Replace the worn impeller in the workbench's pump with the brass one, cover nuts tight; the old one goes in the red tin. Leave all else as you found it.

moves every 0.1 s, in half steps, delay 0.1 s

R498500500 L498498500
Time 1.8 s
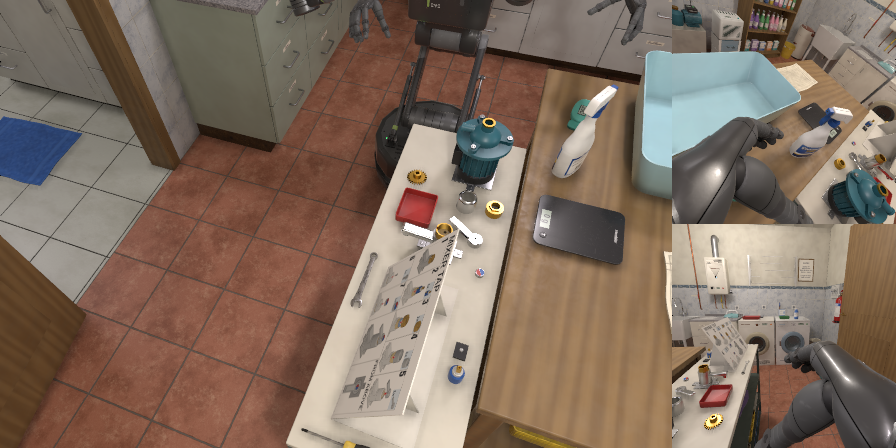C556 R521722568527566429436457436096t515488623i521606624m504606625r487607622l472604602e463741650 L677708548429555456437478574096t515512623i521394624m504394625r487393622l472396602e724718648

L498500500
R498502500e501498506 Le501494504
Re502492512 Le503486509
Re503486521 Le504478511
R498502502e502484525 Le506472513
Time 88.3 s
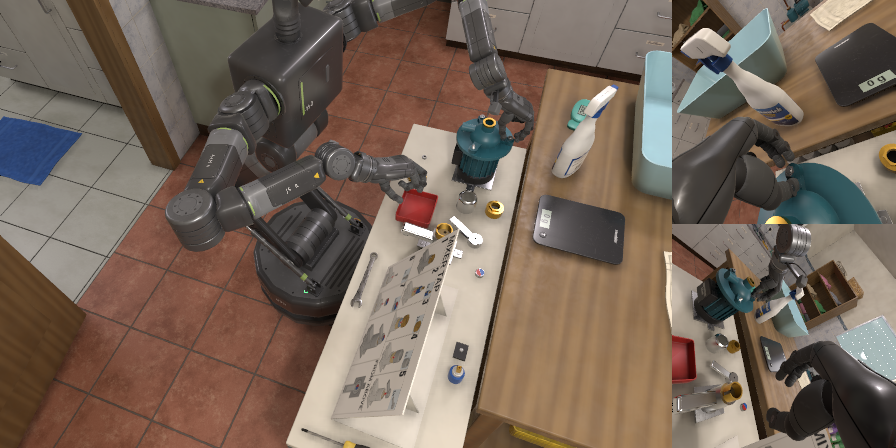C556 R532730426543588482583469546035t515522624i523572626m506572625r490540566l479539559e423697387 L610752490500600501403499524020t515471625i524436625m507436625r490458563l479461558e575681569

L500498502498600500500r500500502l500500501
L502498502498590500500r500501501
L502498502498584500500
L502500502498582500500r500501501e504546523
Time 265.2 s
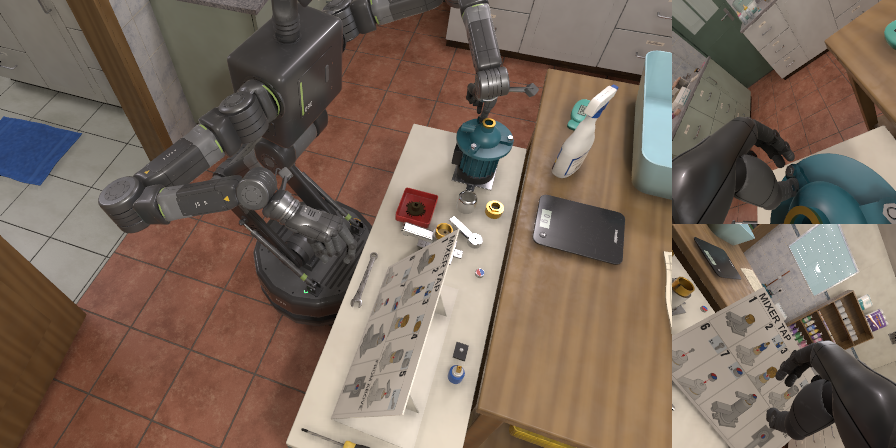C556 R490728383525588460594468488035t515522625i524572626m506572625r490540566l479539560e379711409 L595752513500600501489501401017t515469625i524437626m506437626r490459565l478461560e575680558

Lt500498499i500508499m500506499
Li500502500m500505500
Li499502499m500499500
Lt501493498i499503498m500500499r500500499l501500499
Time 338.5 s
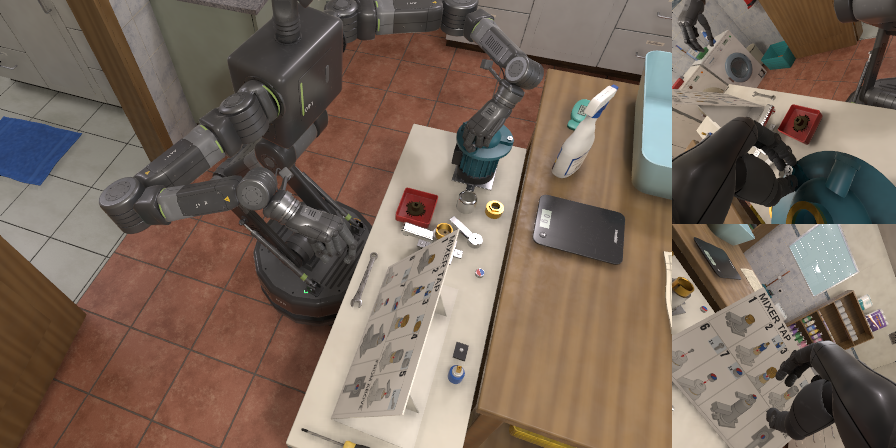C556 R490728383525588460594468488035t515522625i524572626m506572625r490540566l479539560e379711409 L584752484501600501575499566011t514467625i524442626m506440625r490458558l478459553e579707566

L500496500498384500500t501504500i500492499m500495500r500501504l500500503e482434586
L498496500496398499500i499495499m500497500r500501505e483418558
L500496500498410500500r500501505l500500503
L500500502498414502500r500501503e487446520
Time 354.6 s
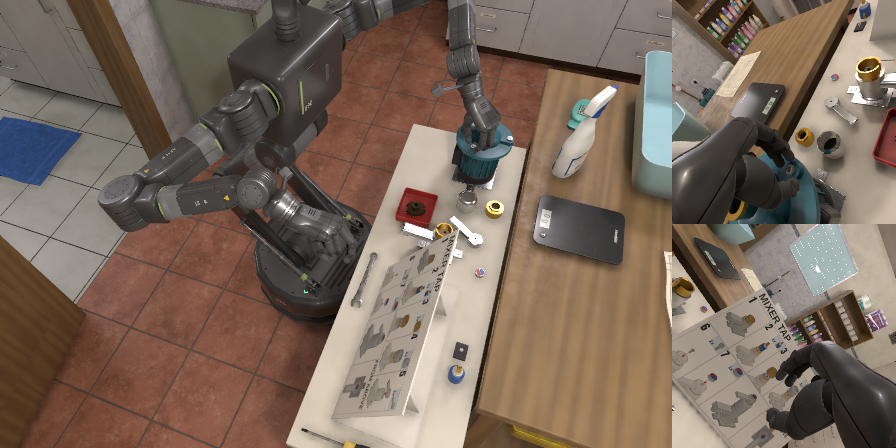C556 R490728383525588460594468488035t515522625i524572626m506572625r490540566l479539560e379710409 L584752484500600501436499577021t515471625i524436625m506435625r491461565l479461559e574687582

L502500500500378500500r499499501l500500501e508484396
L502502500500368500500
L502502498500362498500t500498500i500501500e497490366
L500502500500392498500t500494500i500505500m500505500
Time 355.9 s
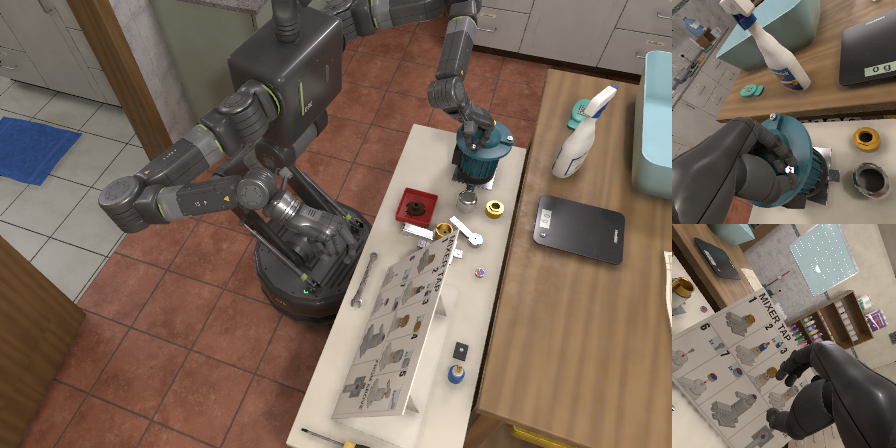C556 R490728383525588460594468488035t515522625i524572626m506572625r490540566l479539560e379710409 L584753484500600500404500472005t516464625i524444626m506444625r490460565l479461559e575685552

L501500504500618502500r500500497l500500497
L501500504500634500500r500500497e500510628
L502500502500628500500r500500497l500500498
L502500502498616500500i499505498l501499498e488504591
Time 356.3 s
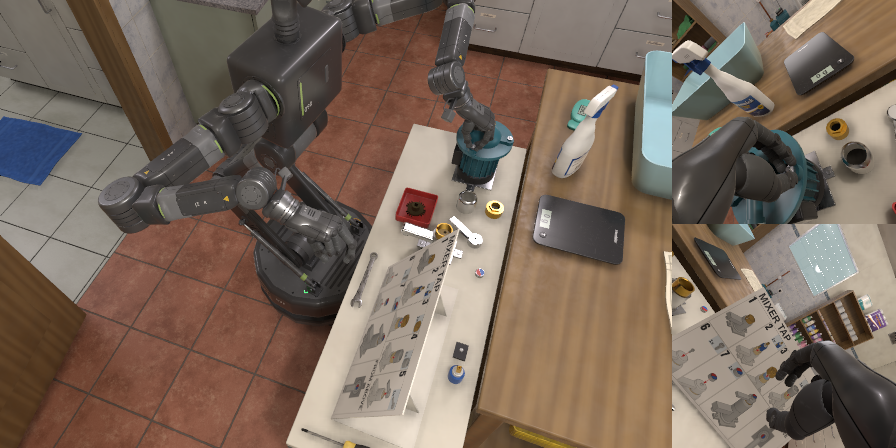C556 R490728383525588460594468488035t515522625i524572626m506572625r490540566l479539560e379710409 L584753484499600501406499534005t516463625i524443626m506443625r490460561l479460556e576685568

L502500500498604500500
L502500500498596500500t496492497r500499498
L502500500498588500500
L504502501498582502500r500499499l500499499
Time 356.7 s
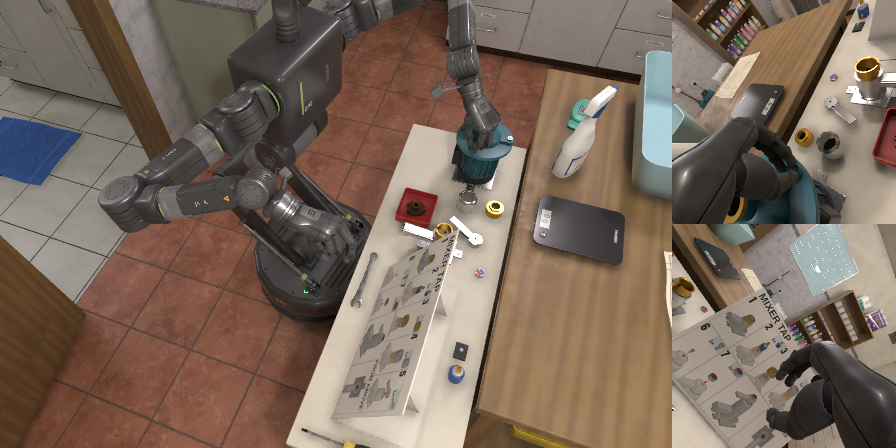C556 R490728383525588460594468488035t515522625i524572626m506572625r490540566l479539560e379710409 L584752484500600501450499586004t517463625i524444625m506443625r490459559l479460554e574687582

L504502501500582502500
Re500500502 L502504500500586502500e513566492
L502504500500588500500e515586482
Re502502498 L500504500500596502500t501495499e516600462
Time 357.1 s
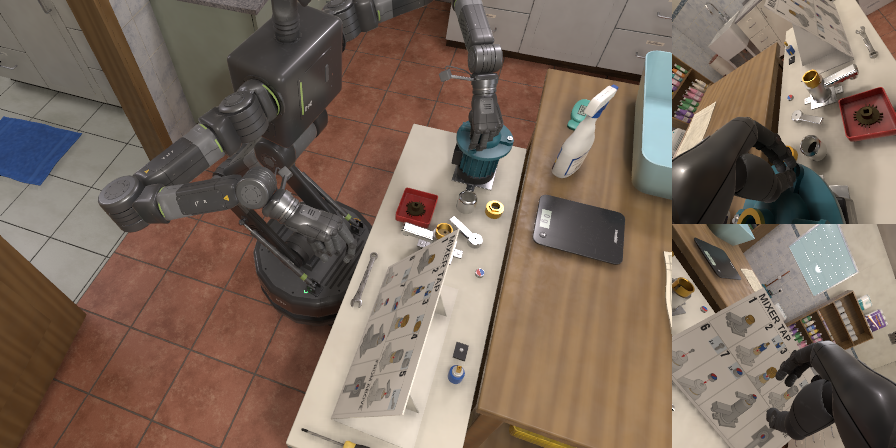C556 R490728383525588460594468488035t515522625i524572626m506572625r490540566l479539560e379710409 L584752484501600501501499600000t515460624i523446625m506444625r490459558l479459553e575693584

L500504500502612502500
L498506500502628502500
L496506499502638502500
L496506501500624502500e505508381
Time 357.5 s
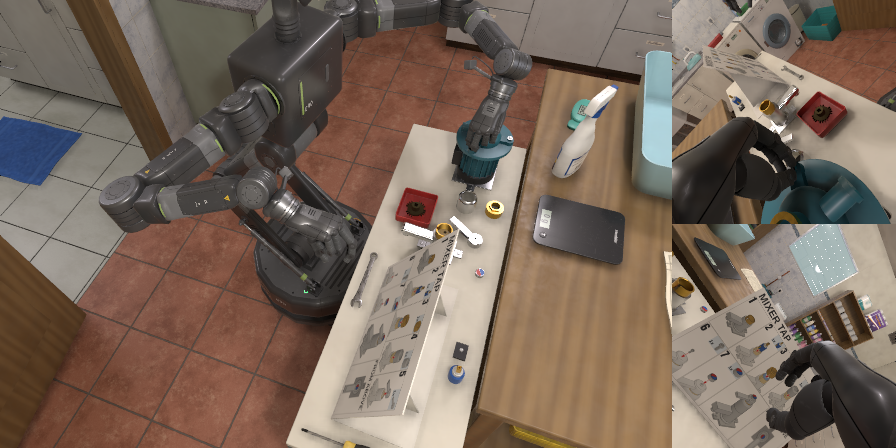C556 R490728383525588460594468488035t515522625i524572626m506572625r490540566l479539560e379711409 L585752484501600500564499577000t517459624i523445625m506445624r490459558l479459553e578707572

L495506503502584502500
L495506505502542502500i500503500m500497502
L497504506502516500500
Lt499494498i500502500m501500500
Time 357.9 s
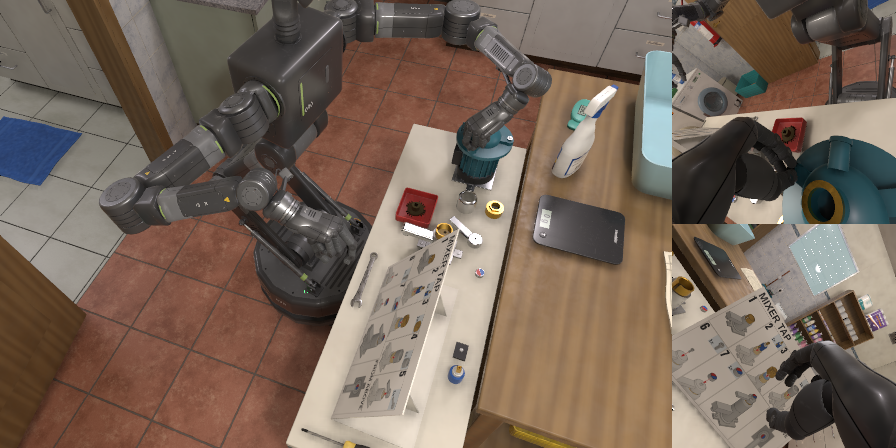C556 R490728383525588460594468488035t515522625i524572626m506572625r490540566l479539560e379711409 L585752484500600500596500529000t517461624i523446625m506445624r490459558l479459553e578707557

hold
hold
L497498504t499495498m500501499
L497492504t500498500i500501500m500501500
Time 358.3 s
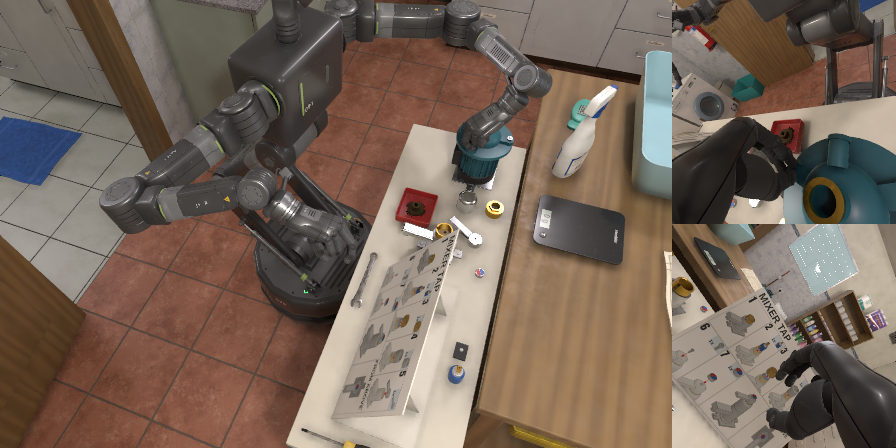C556 R490728383525588460594468488035t515522625i524572626m506572625r490540566l479539560e379711409 L585752484501600500597500526000t517460624i524447625m506444625r490459558l479459553e578707556

L497486504t500501500i500499500m499500500
L497480504t500501500m500499500
L497468504t500502500i500497500m500498500
L498454502498496500500t499507500i500492500m500493500r500500502l500501502
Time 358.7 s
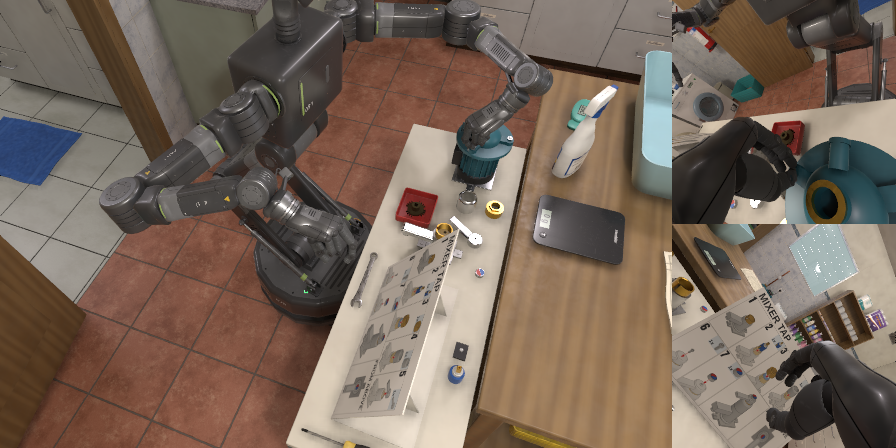C556 R490728383525588460594468488035t515522625i524572626m506572625r490540566l479539560e379711409 L584750484500600501597500526002t516461624i524446625m506444625r490459558l479459553e578707556

L492432501496478499500t499510500i500490500m500491500r500502503l500500503e500466528
L483420503494456497500i500492500m500494500r500502504l500502505e502460553
L473434504491428494500r500502503e497466593
L465464507486406496500r500500502l501501503e494488614
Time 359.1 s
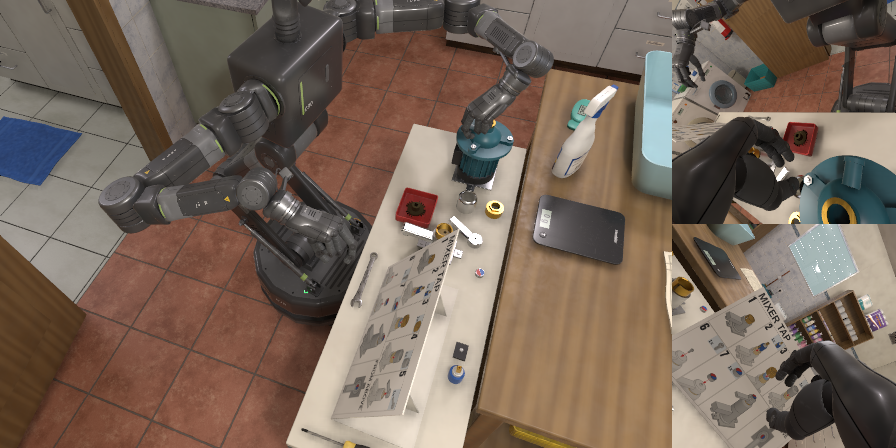C556 R490728383525588460594468488035t515522625i524572626m506572625r490540566l479539560e379710409 L583737484502600498590499543020t515471624i524436625m506435625r490461562l478460557e578701560

L461482506482394497500r500500502e484488627
L459488506482392499500
L461486502480402501500r500499502l500500501e475474595
L464490500480412501500e477470571
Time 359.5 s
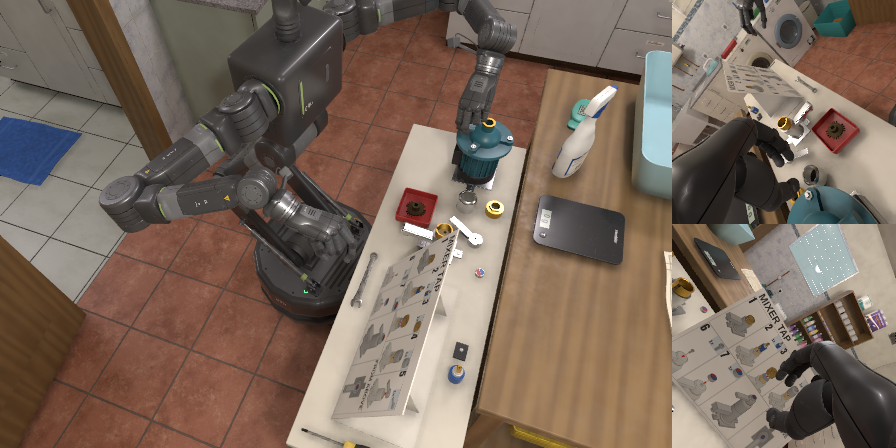C556 R490728383525588460594468488035t515522625i524572626m506572625r490540566l479539560e379711409 L576733484508599492544503590021t515471624i524435625m506435625r490461565l479461559e576698581

L467492501481418503500
L469490501483422505500
L471494502483424505500e499502508
L476492500481432505500e507518495
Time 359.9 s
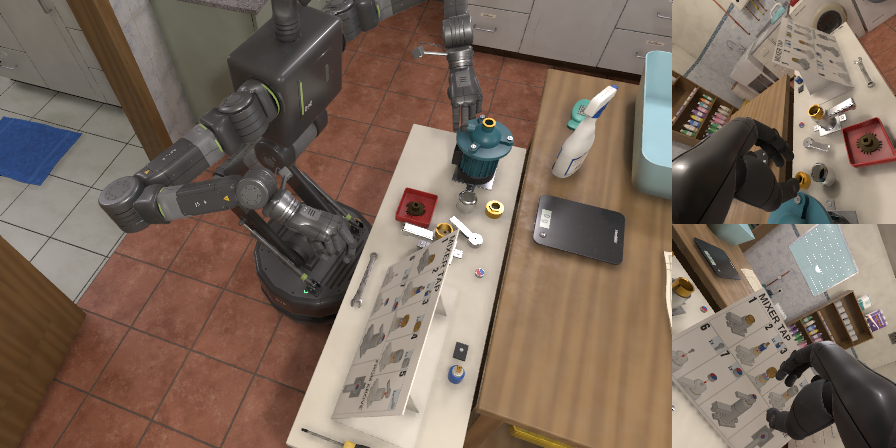C556 R490728383525588460594468488035t515522625i524572626m506572625r490540566l479539560e379711409 L569732484513598486494515599021t515472624i524435625m506435625r490460566l479461560e572693592

Re500498500 L480492499483442505500e509520483
L490494500489462504500
hold
hold
